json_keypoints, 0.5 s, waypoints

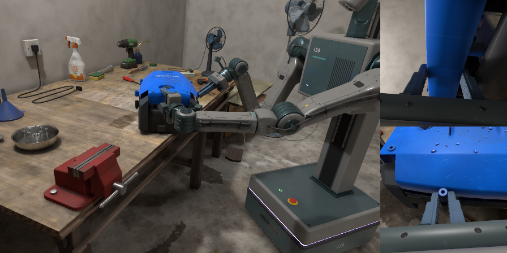R 584 -261 723, 81 -7 -59, -9 -100 -1, 14. L 778 -200 735, 7 -100 6, 0 -6 -100, 51. Camera 1095 790 1087, -37 -83 -41, -92 38 8
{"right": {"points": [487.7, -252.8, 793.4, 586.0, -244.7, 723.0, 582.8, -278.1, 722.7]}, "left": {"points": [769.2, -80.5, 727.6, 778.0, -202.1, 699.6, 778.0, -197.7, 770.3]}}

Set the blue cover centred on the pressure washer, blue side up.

{"right": {"points": [487.0, -252.5, 792.0, 585.2, -251.4, 722.3, 583.4, -271.3, 722.3]}, "left": {"points": [768.8, -81.4, 725.5, 778.3, -202.8, 703.1, 777.7, -198.7, 764.0]}}
